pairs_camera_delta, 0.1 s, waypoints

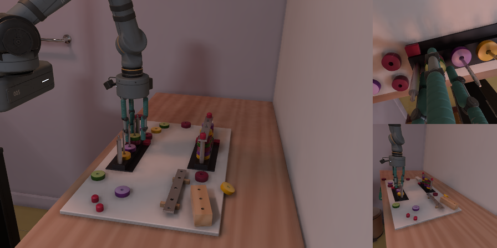R -169 35 1071, -3 92 38, 34 37 -87, 42. Base. Camera 504, 3 -93 -38

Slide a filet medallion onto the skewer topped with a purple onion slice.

position x=+1 y=-28 z=-11 rotation rx=-0.1 ry=-0.6 rz=+0.1 grip=-1 | base forward=+0 left=+0 turn_left=+0.0
